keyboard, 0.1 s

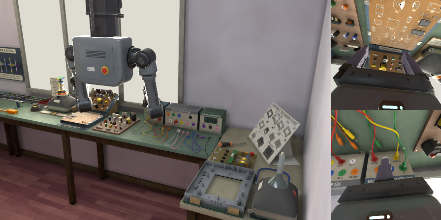R -105 766 2189, 11 92 37, -96 0 28, 0. L -635 703 2248, 16 92 35, -92 0 40, 94. Base. Camera 887, 0 33 95, 100 0 0

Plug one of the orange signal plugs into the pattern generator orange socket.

R> d6 f1 s5 q1
